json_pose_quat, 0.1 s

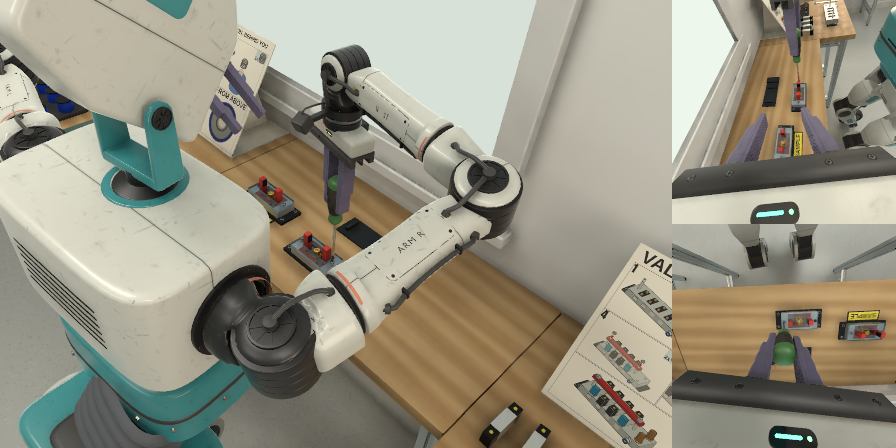R 420 -23 195, 0 0 -100, 30 95 0, 29. L 452 243 238, 10 -76 -64, -99 -8 -7, 60. Base. Camera -213 -504 844, 60 45 -66, 64 -77 6
{"right": {"position": [0.420, -0.023, 0.195], "rotation": [0.001, 0.151, 0.989, 0.000], "gripper": 0.029}, "left": {"position": [0.452, 0.243, 0.238], "rotation": [0.266, 0.655, -0.624, 0.333], "gripper": 0.060}, "base": [0.000, 0.000, 0.000]}

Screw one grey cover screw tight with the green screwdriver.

{"right": {"position": [0.420, -0.023, 0.191], "rotation": [-0.001, 0.151, 0.989, 0.000], "gripper": 0.000}, "left": {"rotation": [0.265, 0.655, -0.625, 0.333]}}
